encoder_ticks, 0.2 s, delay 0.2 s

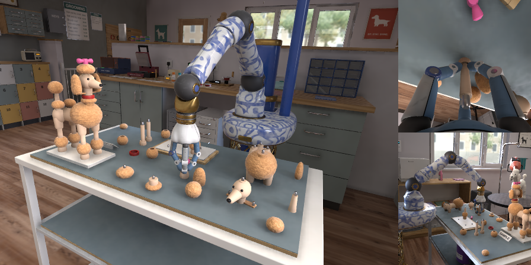R joints -1 48 -10 86 10 47 -103, 592 -50 50, 0 0 -100, 0 100 0, 11, tips 0 -13 146, 12 7 147, -11 6 147. Torso joints 512. Base. Camera 1176 278 385, -85 -42 -31, -45 89 5
2037,2589,1937,3023,2164,2588,880,11,0,-13,146,12,7,147,-11,6,147,512,0,0,2048

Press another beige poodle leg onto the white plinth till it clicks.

2050,2496,1896,3102,2179,2606,890,0,0,3,137,-7,-5,133,9,-5,132,511,0,0,2048
